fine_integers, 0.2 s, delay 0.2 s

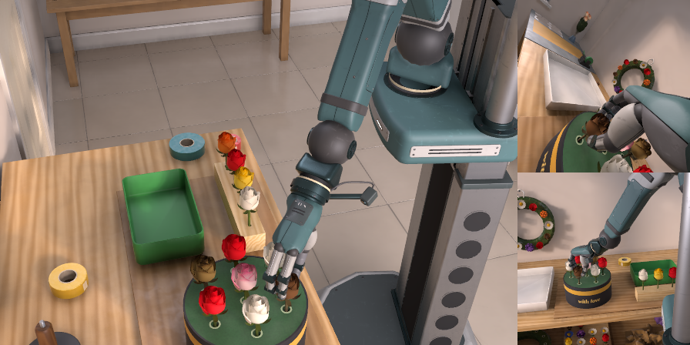R 385 517 174, 15 23 -96, 53 80 27, 38, tips 15 17 125, 21 72 126, 4 68 125. Camera 475 1216 947, -5 -79 -62, -100 5 1
38543,51673,17362,8749,29048,4027,3788,1499,1717,12453,2109,7171,12557,411,6839,12512

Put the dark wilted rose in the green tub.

38546,51673,17353,8748,29049,4029,2090,1497,2293,12350,2111,6862,12458,409,6688,12491
